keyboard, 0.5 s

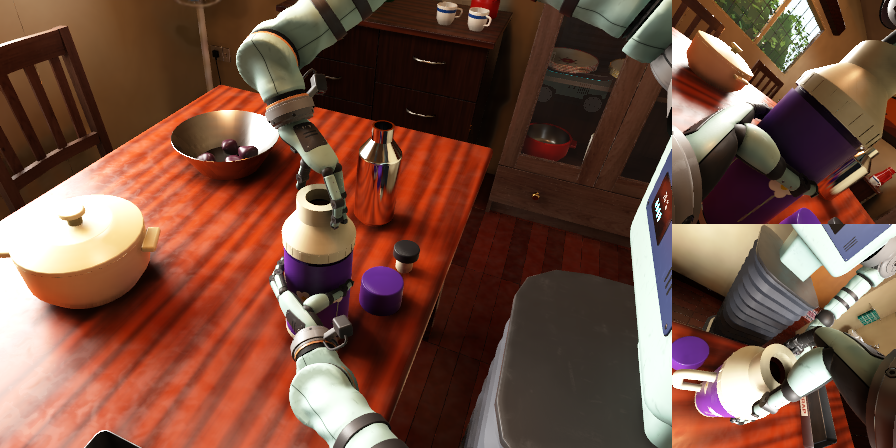R -7 412 565, 0 100 0, 59 0 -80, 81, tips 13 -9 103, 18 88 105, 3 88 106. L -7 546 556, 42 -3 91, 91 0 -42, 81, tips 14 13 102, 18 -97 98, 4 -98 100. Base. Camera 674, 2 63 78, 100 -4 0

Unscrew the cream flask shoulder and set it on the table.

R> d1 f1 e46
